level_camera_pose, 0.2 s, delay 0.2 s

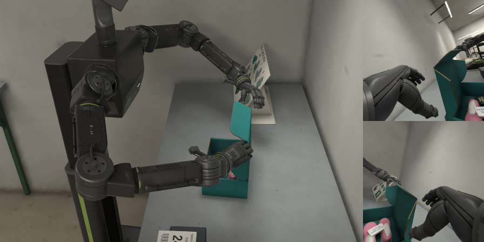R 128 752 990, 11 73 68, 80 -47 37, 65, tips 13 1 104, 18 78 105, 3 78 105, -10 79 102, -23 76 91. L 231 797 1352, -7 69 -72, -55 58 60, 65, tips 12 -1 105, 18 -78 106, 3 -79 106, -10 -79 102, -23 -79 90. Base. Camera 990, -2 53 85, 100 5 0
R532688498511573568580453537065t500500500i500500500m500500500r500500500l500500500 L558699588493569428445558560065t500500500i500500500m500500500r500500500l500500500 B500500500

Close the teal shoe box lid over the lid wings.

R541699497522567571573441534065l499503498 L559699587494568427445559559066l500499500
